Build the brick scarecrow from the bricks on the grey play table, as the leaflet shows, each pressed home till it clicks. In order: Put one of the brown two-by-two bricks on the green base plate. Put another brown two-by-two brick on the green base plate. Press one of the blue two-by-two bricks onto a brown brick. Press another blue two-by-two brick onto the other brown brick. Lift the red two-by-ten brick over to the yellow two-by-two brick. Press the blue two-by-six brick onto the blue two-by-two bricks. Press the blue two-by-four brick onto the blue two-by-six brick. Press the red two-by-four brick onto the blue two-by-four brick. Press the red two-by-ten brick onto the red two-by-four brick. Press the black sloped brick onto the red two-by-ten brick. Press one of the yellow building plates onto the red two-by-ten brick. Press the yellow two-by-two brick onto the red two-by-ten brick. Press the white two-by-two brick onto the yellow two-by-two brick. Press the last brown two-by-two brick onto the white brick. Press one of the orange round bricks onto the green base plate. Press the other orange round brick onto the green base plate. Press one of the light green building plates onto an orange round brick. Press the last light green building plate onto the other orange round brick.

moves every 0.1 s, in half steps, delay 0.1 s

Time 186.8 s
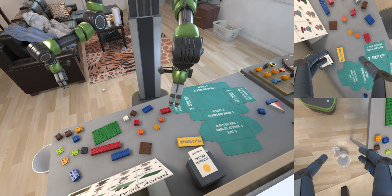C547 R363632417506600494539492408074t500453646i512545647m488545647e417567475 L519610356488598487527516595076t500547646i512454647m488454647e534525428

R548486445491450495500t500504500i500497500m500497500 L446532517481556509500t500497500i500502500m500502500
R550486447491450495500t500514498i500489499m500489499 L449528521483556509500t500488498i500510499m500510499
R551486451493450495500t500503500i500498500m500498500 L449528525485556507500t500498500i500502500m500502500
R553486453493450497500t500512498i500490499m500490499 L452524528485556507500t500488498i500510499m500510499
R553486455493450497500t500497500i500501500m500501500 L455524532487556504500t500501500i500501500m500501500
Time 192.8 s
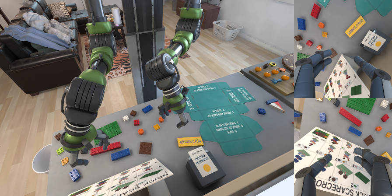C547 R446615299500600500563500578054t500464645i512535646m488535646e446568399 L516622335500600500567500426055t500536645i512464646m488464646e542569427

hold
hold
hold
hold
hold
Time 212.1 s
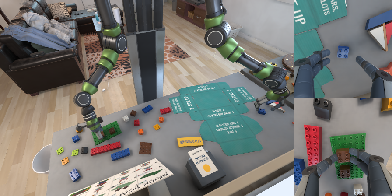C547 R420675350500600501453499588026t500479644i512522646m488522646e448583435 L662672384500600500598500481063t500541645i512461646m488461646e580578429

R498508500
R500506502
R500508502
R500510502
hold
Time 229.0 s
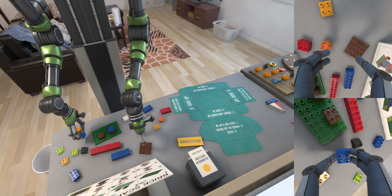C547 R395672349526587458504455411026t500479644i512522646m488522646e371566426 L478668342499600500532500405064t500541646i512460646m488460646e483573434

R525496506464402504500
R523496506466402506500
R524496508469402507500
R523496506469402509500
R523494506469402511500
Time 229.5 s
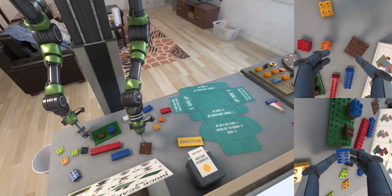C547 R401671350552578465559438449026t500479644i512522646m488522646e369565429 L478668342499600500532500405064t500541646i512460646m488460646e483573434

R523492506471402511500
R523492506472400513500
R523492506472400515500
R523490506472400517500
R525490506473402519500
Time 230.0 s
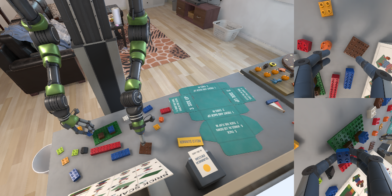C547 R406670352562578492578440516026t500479644i512522646m488522646e367566427 L478668342499600500532500405064t500541646i512460646m488460646e483573434

R525488506473402519500
R528488508471404521500
R528488508471404521500
R530490507471404523500
R531490505469404523500
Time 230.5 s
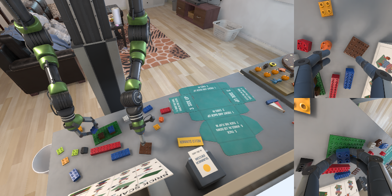C547 R411668354546588515551460576026t500479644i512522646m488522646e359566423 L478668342499600500532500405064t500541646i512460646m488460646e483573434

R533492505468406526500
R535494502468406526500
R532498497466408526500
R529504489466410526500
R524508484468420526500
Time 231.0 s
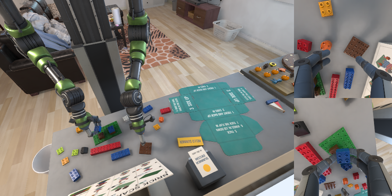C547 R417667354517598515492487599026t500479644i512522646m488522646e352567415 L478668342500600500532500405064t500541646i512460646m488460646e483573434

R519512483471432521500
R514514486478452514500
R508514489485470509500
R505510493
Rt500516495
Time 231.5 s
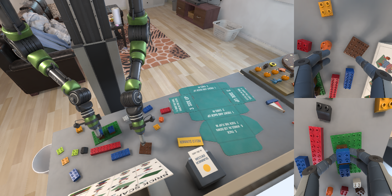C547 R421669350501600500454500589026t500479644i512522646m488522646e352568409 L478668342499600500532500405064t500541646i512460646m488460646e483573434

R500502500
R500500500500500500500
hold
Ri500486495m500486495
Rt500516495
R498502502500500502500t500515495m500487496
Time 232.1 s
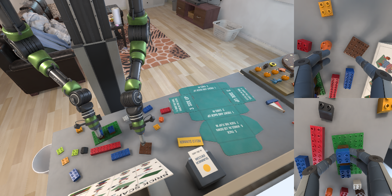C547 R421670350500600500453500588026t500479645i512522646m488522646e353569408 L478668342499600500532500405064t500541646i512460646m488460646e483573434

R500508502502500502500i500487496
R500510502
R500510500502500502500
R500508500
R500506500
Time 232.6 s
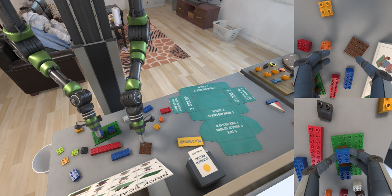C547 R421672350499600501453499588026t500478645i512522646m488522646e354569408 L478668342499600500532500405064t500541646i512460646m488460646e483573434

R500510502
R498516502
R498518502
hold
R498510502
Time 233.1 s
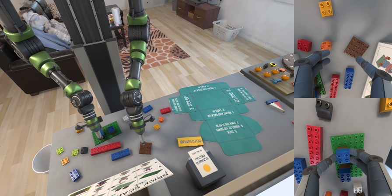C547 R421673350499600501453499588026t500479645i512522646m488522646e355569407 L478668342500600500532500405064t500541646i512460646m488460646e483573434

R498504502
R498502502
hold
R500502502
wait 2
R500500502t500512496i500490497m500490497
Rt500504499i500496499m500496499
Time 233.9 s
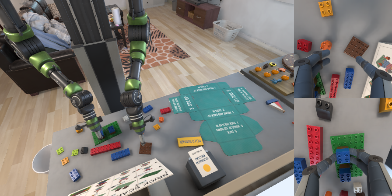C547 R421673350499600501453499588027t500478645i512522646m488522646e355569407 L478668342500600500532500405064t500541646i512460646m488460646e483573434

R500498502t500499500i500501500m500501500
Rt500498500i500502500m500502500
R500492500t500497500i500503500m500503500
R500480498t500496500i500504500m500504500
R506460489500506500500t500487500i500512500m500512500
R514446473500512500500t500484500i500515500m500515500
R531454444498522500500
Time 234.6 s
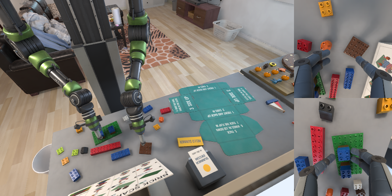C547 R421669349499600501455499589043t500469645i512530646m488530646e354569408 L478668342499600500532500405064t500541646i512460646m488460646e483573434

R543476418498528498500t500493500
R546510413498530498500
R541534426498526500500
R525540453498518500500
R513534478498510500500
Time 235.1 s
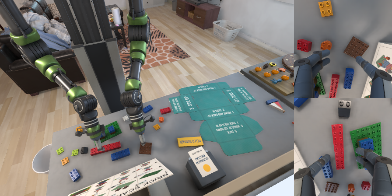C547 R430668334500600500472499596063t500460645i512540646m488540646e365572401 L479668342499600500532500405064t500541646i512460646m488460646e483573434

R503520493
R500510502
hold
hold
hold
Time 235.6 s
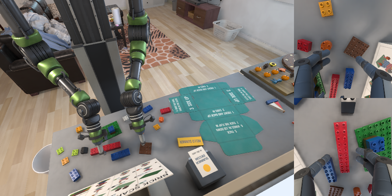C547 R431672332500600500475500597063t500460645i512540646m488540646e369573398 L478668342500600500532500405064t500541646i512460646m488460646e483573434

R500506500t500504500i500496500m500496500
R498514500t500512500i500488500m500488500
R498526502
R498536502t500512500i500488500m500488500
R498534502t500511500i500488500m500488500
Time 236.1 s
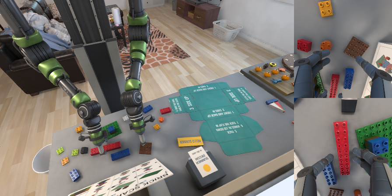C547 R431675332500600500475500597043t500469645i512530646m488530646e370573397 L478668342499600500532500405064t500541646i512460646m488460646e483573434

R500528502t500503500i500498500m500498500
Rt500511497i500492498m500492498
Rt500499500i500496500m500496500
Rt500509498i500492499m500493499
Rt500517494i500486496m500486496
Rt500525489i500481493m500481493
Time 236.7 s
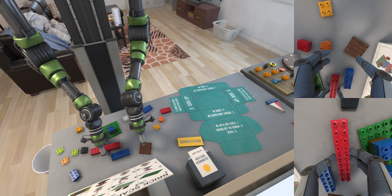C547 R431679332500600500475500597028t500477645i512522646m488522646e373573395 L479668342499600500532500405064t500541646i512460646m488460646e483573434

Rt500523491i500483494m500483494
Rt500521492
Rt500519492
R498492500t500519493m500484495
R498480502i500484495
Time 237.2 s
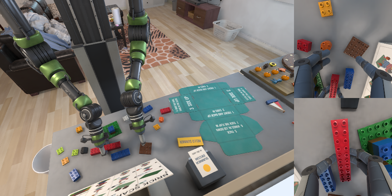C547 R431679332500600500475500597026t500479644i512522646m488522646e373573395 L479668342499600500532500405064t500541646i512460646m488460646e483573434

R493460507
R487442516500498500500t500518494
R467434534500494500500m500485495
R448434553500490500500
R429448573500488500500t500517494i500485495
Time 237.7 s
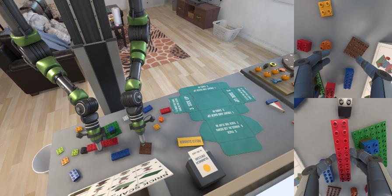C547 R427669335500600500473500596026t500479644i512522646m488522646e367572400 L479669342499600500532500405064t500541646i512460646m488460646e483573434

R419460584500486500500
R413472589500486500500
R411474590500484500500t500516494i500486495m500486495
R413476589500484500500
R413476589500484500500
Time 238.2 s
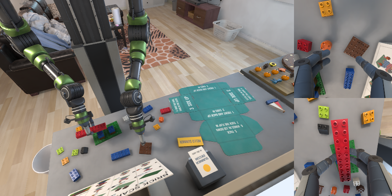C547 R410661352500600500463500593026t500479644i512522646m488522646e347565416 L478668342499600500532500405064t500541646i512460646m488460646e483573434

R415480589500486500500
R417486587500488500500
R429506573502490500500
R446524556502490500500
R469534534e487490504
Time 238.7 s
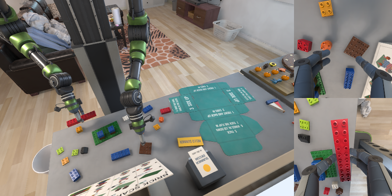C547 R392659369500600500454500589026t500479644i512522646m488522646e330553428 L478668342500600500532500405064t500541646i512460646m488460646e483573434

R487530518e490500487
R495520507e493504485
hold
R500502500
hold
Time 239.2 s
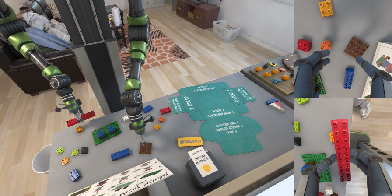C547 R389664372500600500452500588026t500479644i512522646m488522646e329552428 L478668342500600500532500405064t500541646i512460646m488460646e483573434

hold
hold
hold
R501502496e524502520 L491500495
R502502488e555506548 L480500487
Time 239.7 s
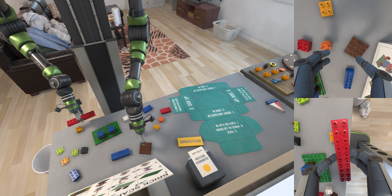C547 R389664372500600500452500588026t500479644i512522646m488522646e330552429 L478668342500600500532500405064t500541646i512460646m488460646e483573434

R503502479e588510567 L461502474
R503502471e601514560 L445502464
R507502466498500500500e585514537 L425502450
R505502471 L409502438
L422502448
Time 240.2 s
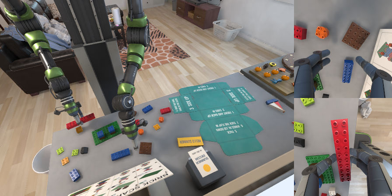C547 R390665367500600500453500588026t500479644i512522646m488522646e347555439 L466669333500600500532500405064t500541646i512460646m488460646e481573423

L452502469
hold
hold
hold
hold
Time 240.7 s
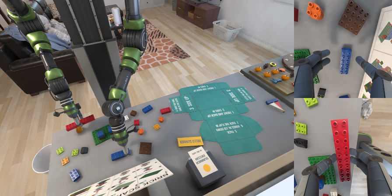C547 R390665366500600500453500588026t500479644i512522646m488522646e348555439 L460669329500600500532500405064t500541646i512460646m488460646e479573418

hold
L493500495
L484500488
L468504477500500498500
L459506470
